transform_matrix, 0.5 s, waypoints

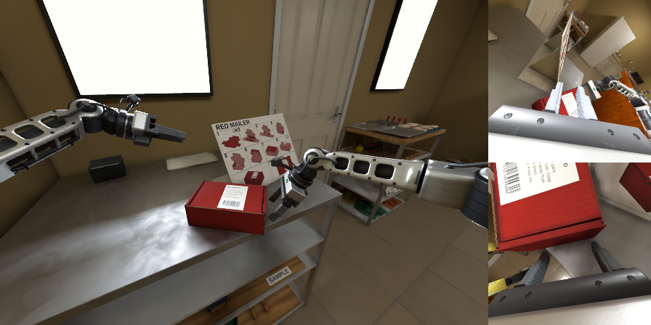R 549 -109 895, 9 49 -86, 98 -18 0, 80. L 619 180 1113, 40 -84 -37, -68 -54 49, 26. Base. Camera 132 -3 1257, 90 -2 -43, -3 -100 0
right matrix: 0.156 0.984 0.091 0.549 0.850 -0.181 0.494 -0.109 0.503 0.001 -0.864 0.895; gripper: 0.080
left matrix: 0.608 -0.684 0.403 0.619 -0.058 -0.544 -0.837 0.180 0.792 0.485 -0.370 1.113; gripper: 0.026
base: 0.000 0.000 0.000

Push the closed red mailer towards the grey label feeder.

right matrix: 0.171 0.981 0.087 0.551 0.850 -0.191 0.492 -0.059 0.499 -0.010 -0.866 0.895
left matrix: 0.607 -0.685 0.403 0.618 -0.058 -0.544 -0.837 0.179 0.792 0.485 -0.370 1.114
base: 0.001 0.000 0.000
